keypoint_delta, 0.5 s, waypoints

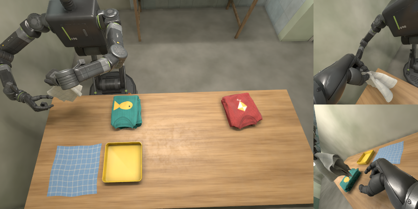R -629 885 431, 93 25 29, 30 0 -96, 24, tips 15 19 124, 15 74 126, 6 44 74, -10 40 66, -21 39 59. L -483 721 461, -22 97 13, 84 26 -48, 0, tips 13 -41 124, 19 -54 126, 7 -45 62, -10 -43 56, -22 -41 51. Base. Camera 1074, -1 91 42, 100 1 0

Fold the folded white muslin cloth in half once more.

R510531497511461488504461504t500507500i500493500m499500500r500500500l500500499 L500500500t504482492i501520491m500500500r500500500l501500500 B500500500
